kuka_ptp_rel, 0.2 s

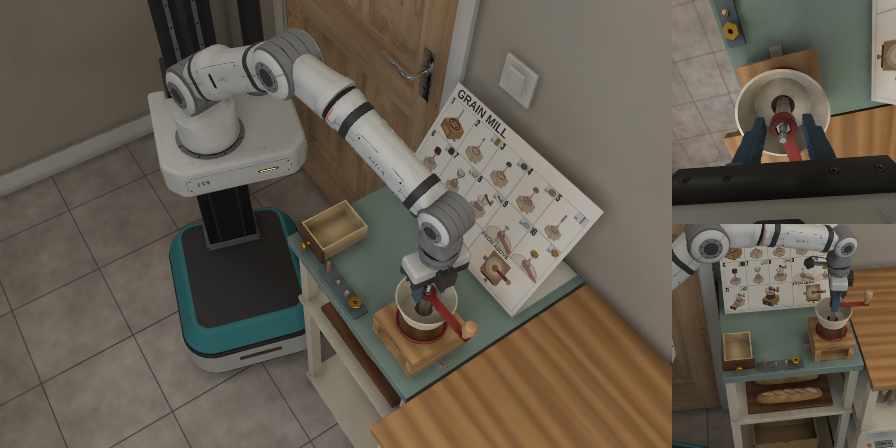R joints -28 47 62 0 71 19, 661 314 190, -1 0 -100, -15 99 0, 40. Torso joints 544. Base. Camera 1183 -17 1224, -56 17 -81, 28 96 0

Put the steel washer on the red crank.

PTP_REL {A1 0.17, A2 -2.90, A3 3.10, A4 0.00, A5 -0.22, A6 -0.43}
